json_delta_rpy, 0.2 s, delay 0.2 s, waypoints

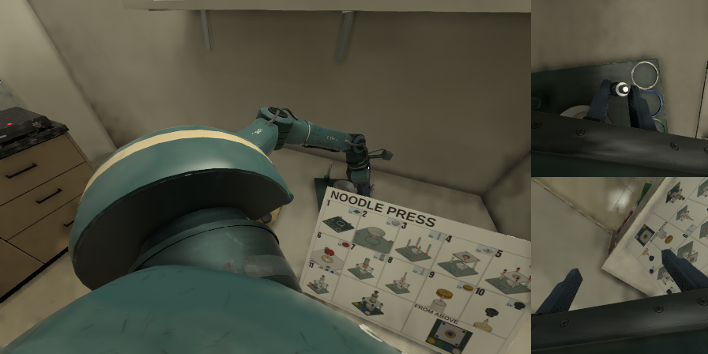R 407 -91 361, 0 0 -100, 0 100 0, 110. L 597 373 80, 33 -38 -86, -74 -67 1, 25. Base. Head 66 42. Camera 63 77 589, 30 69 -66, 92 -40 0

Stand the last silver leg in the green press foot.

{"right": {"position": {"x": -0.3, "y": -0.1, "z": -0.6}}, "left": {"position": {"x": -14.9, "y": 6.7, "z": 76.6}, "rotation": {"roll": 0.1, "pitch": 0.3, "yaw": -0.3}}, "base": {"forward": 0.2, "left": 0.0, "turn_left": 0.0}}
